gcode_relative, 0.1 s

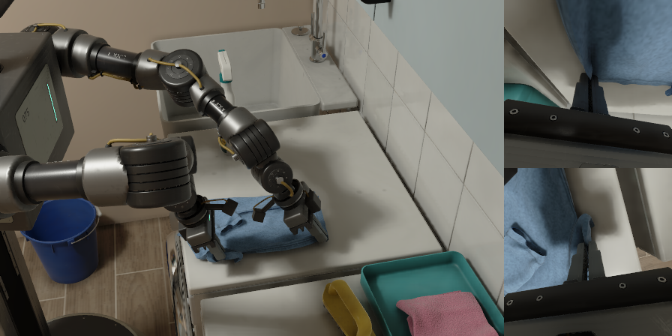R 495 -109 26, 34 8 -94, 9 -99 -5, 4. L 722 -52 21, 53 -2 -85, 9 100 3, 3. Base. Camera 612 -1078 995, -3 80 -61, 100 2 -3

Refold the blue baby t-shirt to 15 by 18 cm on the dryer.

T1 G91 G1 X-1.0 Y1.7 Z5.1 A0.0 B0.0 C0.0 S6.0
T2 G91 G1 X0.6 Y0.9 Z3.9 A-0.1 B0.6 C0.7 S0.0
